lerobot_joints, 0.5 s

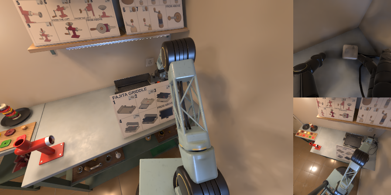R joints -11 45 -11 86 -8 14 109, 979 33 25, 58 -10 -81, -12 -99 3, 98, tips 0 -62 176, 30 120 161, 0 59 178, -30 122 159. Torso joints 410. Base. Camera 20 202 703, 69 -2 -72, -3 -100 0
{"j1.pos": -11.5, "j2.pos": 45.2, "j3.pos": -10.6, "j4.pos": 85.9, "j5.pos": -7.5, "j6.pos": 14.3, "j7.pos": 109.5, "grip.pos": 64, "thumb_x.pos": 0.0, "thumb_y.pos": -62.0, "thumb_z.pos": 175.8, "index_x.pos": 30.3, "index_y.pos": 120.0, "index_z.pos": 161.1, "middle_x.pos": 0.0, "middle_y.pos": 59.2, "middle_z.pos": 178.2, "ring_x.pos": -30.3, "ring_y.pos": 122.0, "ring_z.pos": 159.5, "t1.pos": 410.4, "forward.pos": 0.0, "left.pos": 0.0, "turn_left.pos": 0.0}

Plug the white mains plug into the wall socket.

{"j1.pos": -10.7, "j2.pos": 45.2, "j3.pos": -9.7, "j4.pos": 85.8, "j5.pos": -7.4, "j6.pos": 14.5, "j7.pos": 108.9, "grip.pos": 48, "thumb_x.pos": 0.0, "thumb_y.pos": -49.2, "thumb_z.pos": 175.8, "index_x.pos": 30.3, "index_y.pos": 124.9, "index_z.pos": 157.0, "middle_x.pos": 0.0, "middle_y.pos": 46.1, "middle_z.pos": 178.2, "ring_x.pos": -30.3, "ring_y.pos": 125.2, "ring_z.pos": 156.4, "t1.pos": 410.3, "forward.pos": 0.0, "left.pos": 0.0, "turn_left.pos": 0.0}
